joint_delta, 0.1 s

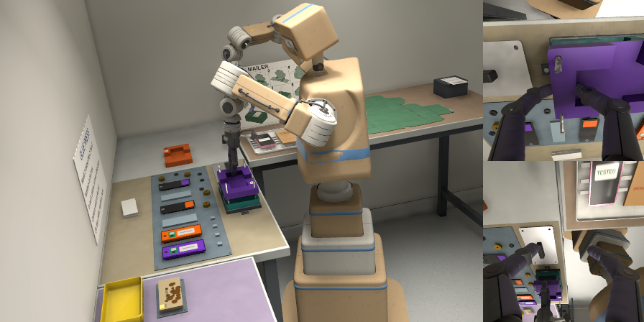R joints 143 43 -124 104 -73 44 -45, 372 -287 184, -6 23 -97, -97 -24 0, 68, tips 0 -43 146, 0 42 147. L joints 124 -9 -111 97 -67 23 125, 356 41 73, 10 8 -99, -35 94 4, 25, tips 0 21 146, 0 -20 145. Torso joints 397. Base. Camera -49 1670 810, 20 -90 -39, -98 -17 -12

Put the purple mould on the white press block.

R500500500500500500500501t500500500i500500500 L495501496498503500491485t500472486i500536482 B500500500
